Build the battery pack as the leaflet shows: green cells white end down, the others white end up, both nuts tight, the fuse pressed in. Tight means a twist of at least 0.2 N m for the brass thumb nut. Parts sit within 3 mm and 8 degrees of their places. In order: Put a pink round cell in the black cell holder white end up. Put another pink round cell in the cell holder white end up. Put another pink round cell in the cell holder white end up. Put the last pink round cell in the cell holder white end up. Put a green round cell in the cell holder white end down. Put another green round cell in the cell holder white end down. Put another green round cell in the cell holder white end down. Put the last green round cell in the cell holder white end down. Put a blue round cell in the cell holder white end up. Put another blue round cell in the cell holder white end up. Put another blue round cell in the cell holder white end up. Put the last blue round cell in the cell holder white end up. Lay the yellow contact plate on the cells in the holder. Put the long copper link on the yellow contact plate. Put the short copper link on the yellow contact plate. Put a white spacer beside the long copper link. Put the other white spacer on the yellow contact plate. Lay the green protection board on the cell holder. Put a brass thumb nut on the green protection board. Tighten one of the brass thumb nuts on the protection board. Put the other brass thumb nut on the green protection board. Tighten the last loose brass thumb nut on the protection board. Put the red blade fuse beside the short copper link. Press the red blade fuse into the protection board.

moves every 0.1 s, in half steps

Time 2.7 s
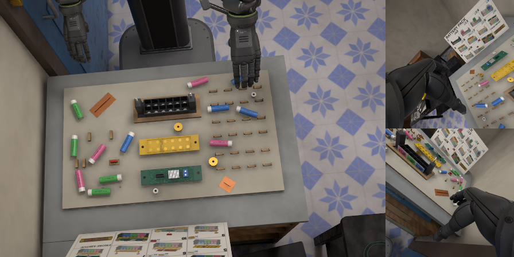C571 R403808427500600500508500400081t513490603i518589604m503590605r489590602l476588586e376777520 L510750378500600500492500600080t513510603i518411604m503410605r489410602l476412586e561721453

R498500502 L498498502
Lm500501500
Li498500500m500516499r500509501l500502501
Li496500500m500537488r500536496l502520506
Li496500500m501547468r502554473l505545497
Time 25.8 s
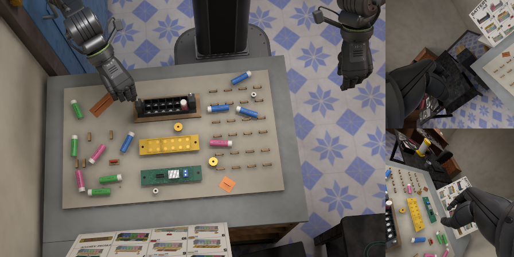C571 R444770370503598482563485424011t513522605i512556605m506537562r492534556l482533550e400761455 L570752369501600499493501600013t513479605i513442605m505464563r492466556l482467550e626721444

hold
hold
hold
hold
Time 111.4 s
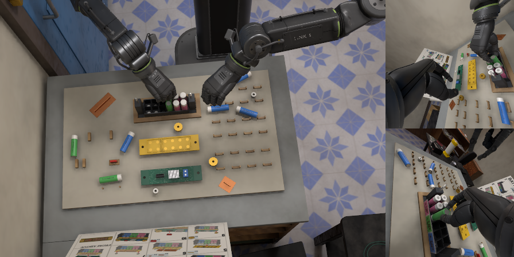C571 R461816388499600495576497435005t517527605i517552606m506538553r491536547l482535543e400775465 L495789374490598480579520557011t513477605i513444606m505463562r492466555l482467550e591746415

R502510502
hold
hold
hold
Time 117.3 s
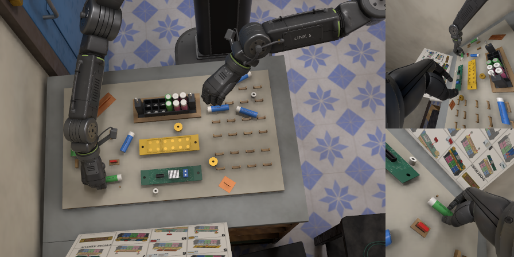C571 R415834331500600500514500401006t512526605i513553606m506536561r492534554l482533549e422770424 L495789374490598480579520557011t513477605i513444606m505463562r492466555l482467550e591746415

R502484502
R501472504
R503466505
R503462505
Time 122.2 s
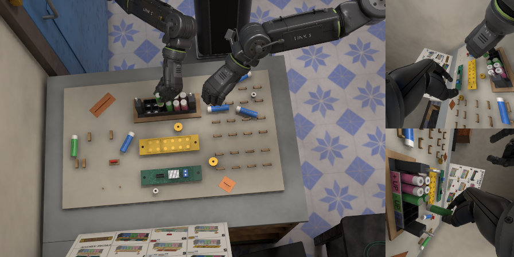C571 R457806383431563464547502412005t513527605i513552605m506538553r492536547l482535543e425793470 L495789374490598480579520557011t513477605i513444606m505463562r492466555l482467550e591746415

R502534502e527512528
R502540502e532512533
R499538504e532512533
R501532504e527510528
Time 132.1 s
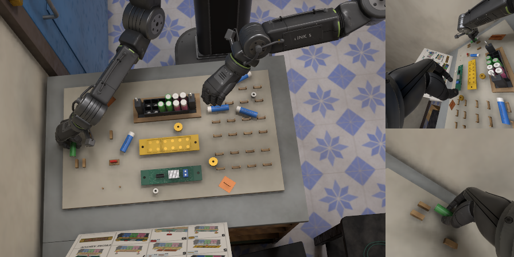C571 R390834356500598480400500497007t513525605i513553606m505537562r492533555l482533550e448787434 L495789374490598480579520557011t513477605i513444606m505463562r492466555l482467550e591746415

Rt501515495i502484494m500500497r500500498l500500498
Rt502520493i503481493r500500497
R502498502t502519493i503482493m500500497l501500498
R502496502m500500497r500500498l501500498
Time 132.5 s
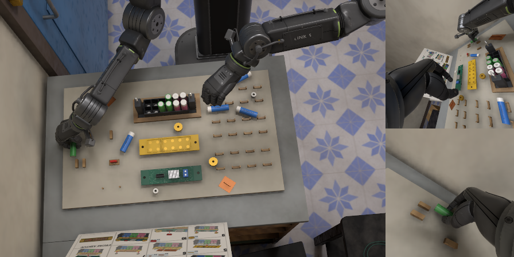C571 R390834356500598481400500497005t513526604i513551605m505537559r492533552l483533548e448787434 L495789374490598480579520557011t513477605i513444606m505463562r492466555l482467550e591746415

R502492502r500500498
R502486502m500500497r500500498l500500498
R502480502
R502478502m500500498r500500498l500500498
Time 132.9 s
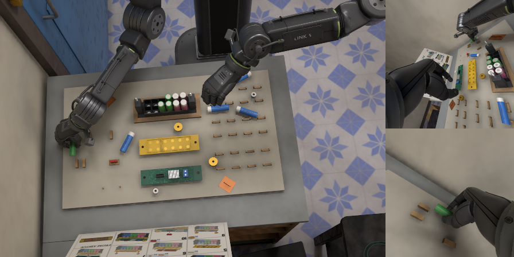C571 R390832356500598481400500497005t513527604i513551605m506537556r492533550l482533546e448788434 L495789374490598480579520557011t513477605i513444606m505463562r492466555l482467550e591746415

R500480502m500500498r500500498
R502486502
R502490502
Rm500501498r500501499l500501499
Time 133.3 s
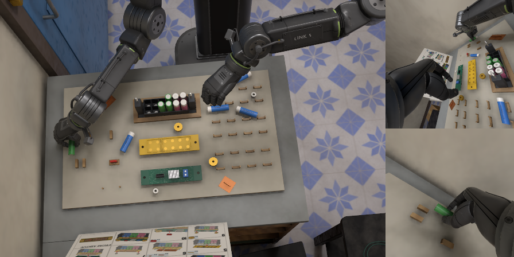C571 R390830356500598480400500497005t513527604i513551605m506537554r492533549l482533544e449787434 L495789374490598480579520557011t513477605i513444606m505463562r492466555l482467550e591746415

hold
hold
R503488505500496500500
R507480507500492500500r499501499l500501499
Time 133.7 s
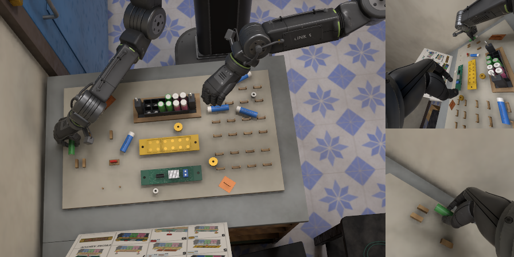C571 R390830356501598481400500496005t513527604i513551605m506538553r492534548l482534544e449788434 L495789374490598480579520557011t513477605i513444606m505463562r492466555l482467550e591746415

R514480513500476500500
R521488518500460500500
R526494525500442500500
R527496528500430500500e467532575
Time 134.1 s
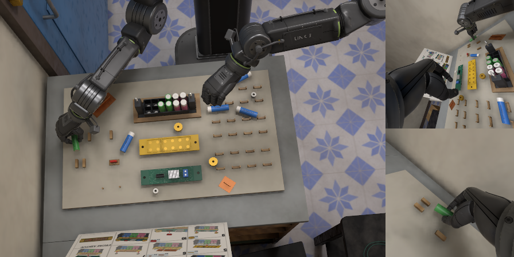C571 R394828359505598482404500472005t513527604i513551605m506538552r491535547l482535543e449791440 L495789374490598480579520557011t513477605i513444606m505463562r492466555l482467550e591746415

R528496526498422500500r500501500e428526590
R530498526500418500500e405516592
R530500524500416498500e405504581
R528500524500416498500
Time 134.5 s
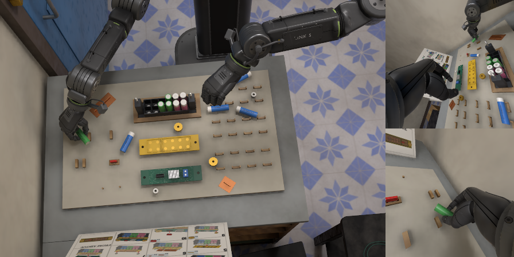C571 R398827363511598485422499437005t513527604i513551605m506538552r492535547l482535543e437795455 L495789374490598480579520557011t513477605i513444606m505463562r492466555l482467550e591746415

R528500524500414498500
R526498523498414498500
R526498523498414498500
R524498521498416498500
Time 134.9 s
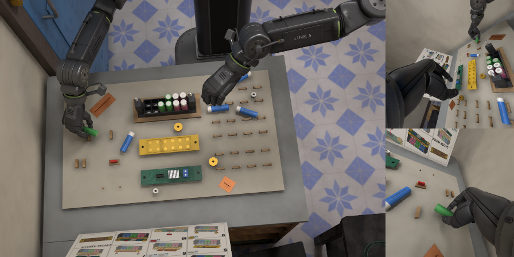C571 R402828366517598493461500408005t513527604i513551605m506538552r492536547l482535543e424792463 L495789374490598480579520557011t513477605i513444606m505463562r492466555l482467550e591746415

R524498521500416498500
R524498521500416498500
R526500523500416498500
R528500524500416498500
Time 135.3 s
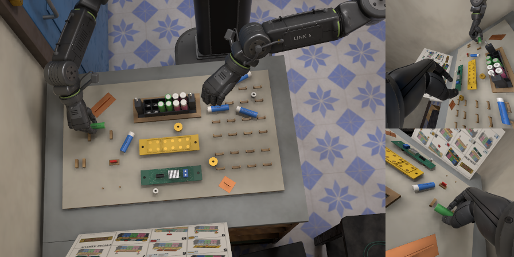C571 R407828370518598503514501401005t513527604i513551605m506538552r492536547l482535543e414786464 L495789374490598480579520557011t513477605i513444606m505463562r492466555l482467550e591746415

R530502524498420498500
R530506524498424498500e458460474
R526512521498436498500e458458474
R519516518500448498500e465462473
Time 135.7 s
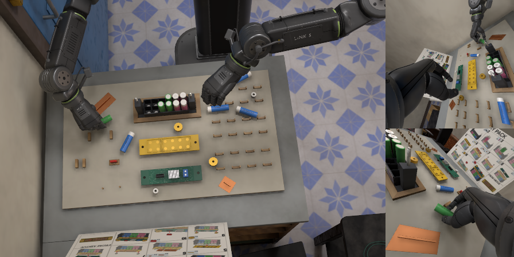C571 R412830374516598510553500415005t513527604i513551605m506538552r492536547l482535543e407781460 L495789374490598480579520557011t513477605i513444606m505463562r492466555l482467550e591746415

R510522512500468498500e478476477
R504524509500482500500e489486482
R503518505e496494489
hold
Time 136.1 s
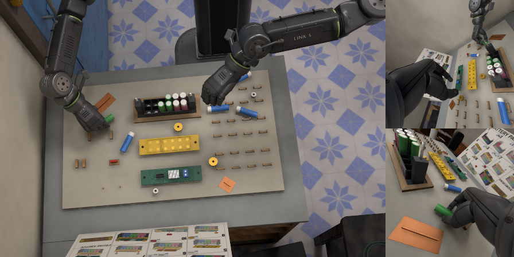C571 R413834375515598512562500421005t513527604i513551605m506538552r492536547l482535543e404778458 L495789374490598480579520557011t513477605i513444606m505463562r492466555l482467550e591746415

hold
hold
Rt502514495i502486495
Rt501505499i501495499
Rt500499500i500501500
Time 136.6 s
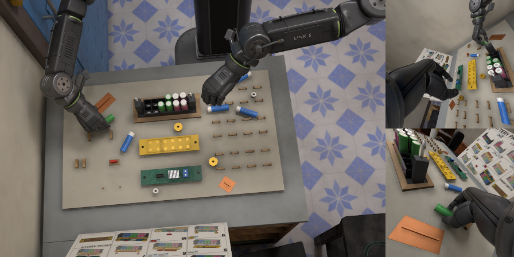C571 R413834375515598512562500421006t513526604i513552605m506538552r492536547l482535543e404778458 L495789374490598480579520557011t513477605i513444606m505463562r492466555l482467550e591746415

Rt500499500i500501500
Rt500499500i500502500
Rt500498500i500502500
Rt500497500i500503500
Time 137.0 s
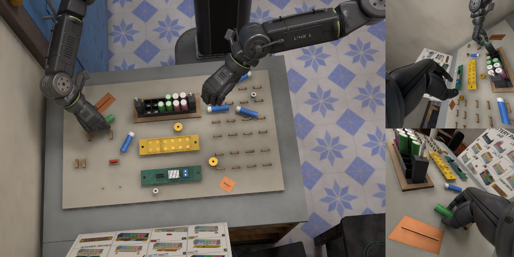C571 R413834375515598512562500421009t513524604i513554606m506538552r492536547l482535543e404778458 L495789374490598480579520557011t513477605i513444606m505463562r492466555l482467550e591746415

hold
Rm500499503r500500501l500500501
Ri500501500m500499506r500499503l500499503
R502496502m500499507r500497504l501498504
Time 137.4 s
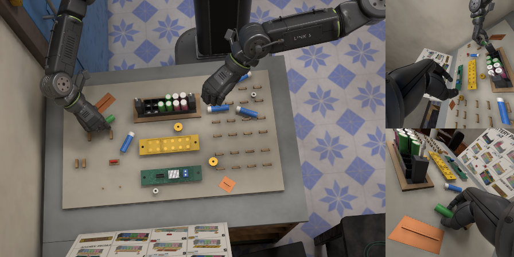C571 R413834375515598512562500421012t513522604i513557606m506537555r492535548l482535544e404778458 L495789374490598480579520557011t513477605i513444606m505463562r492466555l482467550e591746415

R502484502i500501500r500499505l501498504
R502470502500500502500m500500504l500500503
R503462505492500511500r500500502l500500503
R505460507481500523500r500500502
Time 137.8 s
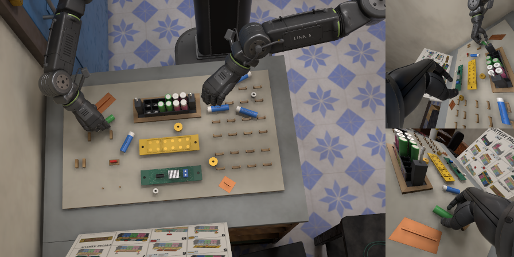C571 R413831375514598511562500421013t513522604i513558606m506537561r492534553l482533548e403777459 L495789374490598480579520557011t513477605i513444606m505463562r492466555l482467550e591746415

R510464512470500539500m499500501
R517468516462500552500r500500502l500500501
R523474519455500556500
R527478519452498560500e515518580
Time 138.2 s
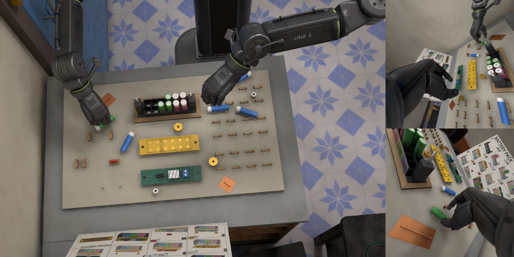C571 R414826376487599492561501421013t513522604i513558606m505536562r492534555l482533550e400776471 L495789374490598480579520557011t513477605i513444606m505463562r492466555l482467550e591746415

R528484522450498560500e538534579
R526488521452498558500
R524494521457500553500
R521502518463500546500
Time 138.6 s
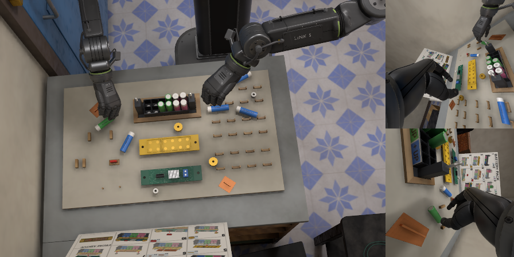C571 R417823378457584466562500422013t513522604i513558606m505536562r492534555l482533550e407782483 L495789374490598480579520557011t513477605i513444606m505463562r492466555l482467550e591746415

R513512515473500534500
R508516510483500523500
R505512505
hold
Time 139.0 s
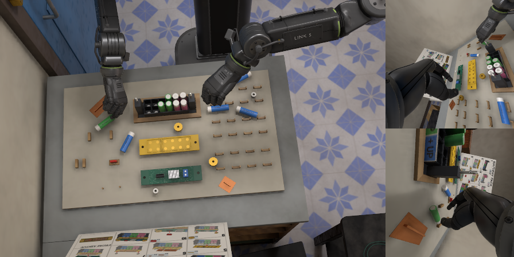C571 R418825380445572457562500422013t513522604i513558606m505536562r492534555l482533550e415787489 L495789374490598480579520557011t513477605i513444606m505463562r492466555l482467550e591746415

hold
hold
hold
R504510503
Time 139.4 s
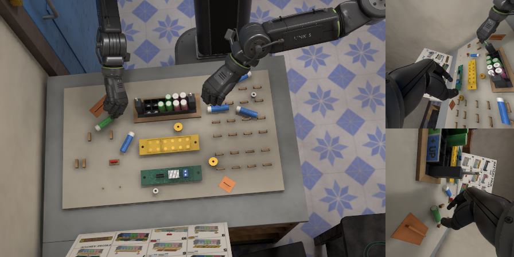C571 R418826380445571456562500421013t513522604i513558606m505536562r492534555l482533550e416787489 L495789374490598480579520557011t513477605i513444606m505463562r492466555l482467550e591746415

R504522503
R504534503
R504540503
R504536503
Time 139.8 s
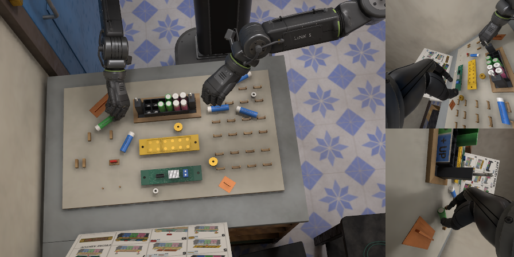C571 R419830380445571456562500422013t513522604i513558606m505536562r492534555l482533550e418788489 L495789374490598480579520557011t513477605i513444606m505463562r492466555l482467550e591746415

R504528503
R502516502
R502508502
hold
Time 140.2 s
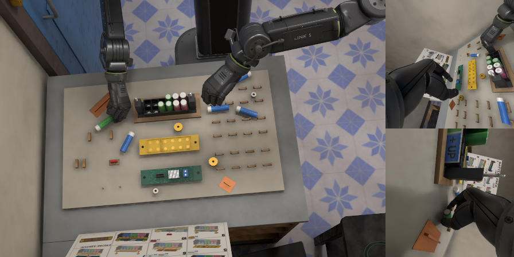C571 R419834380445571457562500421013t513522604i513558606m505536562r492534555l482533550e419789489 L495789374490598480579520557011t513477605i513444606m505463562r492466555l482467550e591746415

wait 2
Rt500505500i500494500
hold
Ri500494500
Rt500504500i501493500
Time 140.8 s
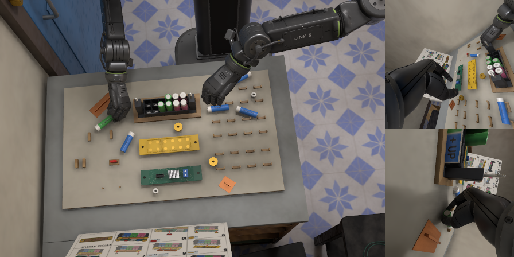C571 R419834380445571457562500422007t513525605i513554606m505536562r492534555l482533550e419789489 L495789374490598480579520557011t513477605i513444606m505463562r492466555l482467550e591746415

Rt500502500i500496499
Rt500502499m500500499r500500499l500500499
R502496502m500500498r500500498l500500498
R502490502
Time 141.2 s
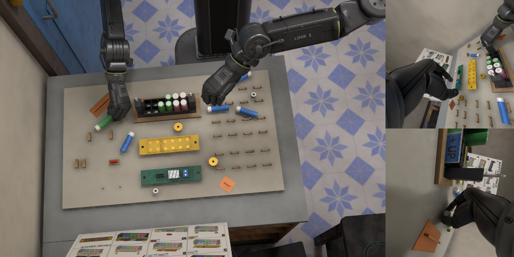C571 R419834380445571457562500422007t513524605i513552606m505537561r492534555l482533549e419789489 L495789374490598480579520557011t513477605i513444606m505463562r492466555l482467550e591746415

R502480502r500501498
R500468502
R500462502
R500458502
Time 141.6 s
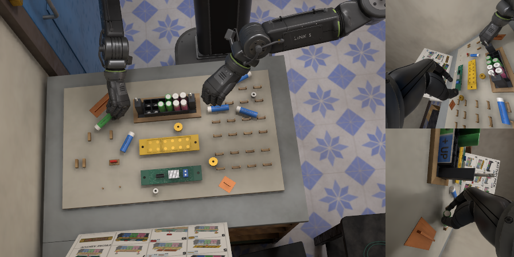C571 R419830380445571456562500422007t513524604i513552606m505537560r492534553l482533548e418788489 L495789374490598480579520557011t513477605i513444606m505463562r492466555l482467550e591746415

R502462502
R502470502498502500500
R502480502
R502488502
